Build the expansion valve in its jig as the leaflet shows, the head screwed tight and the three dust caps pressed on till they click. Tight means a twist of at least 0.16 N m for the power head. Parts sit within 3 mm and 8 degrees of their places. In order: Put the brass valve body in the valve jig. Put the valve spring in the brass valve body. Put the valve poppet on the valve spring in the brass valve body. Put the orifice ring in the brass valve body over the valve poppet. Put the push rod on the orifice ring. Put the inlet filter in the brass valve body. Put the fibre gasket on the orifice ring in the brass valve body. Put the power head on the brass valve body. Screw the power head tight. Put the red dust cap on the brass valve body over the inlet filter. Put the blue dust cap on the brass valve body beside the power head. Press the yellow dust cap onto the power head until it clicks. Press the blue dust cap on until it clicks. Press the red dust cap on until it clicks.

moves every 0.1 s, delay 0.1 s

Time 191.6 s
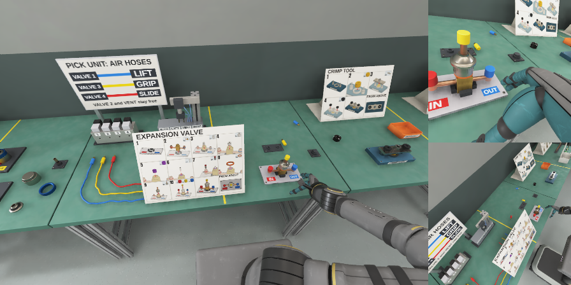C546 R589669354461586534566500575080t512487601i518592603m503593604e596581256

done
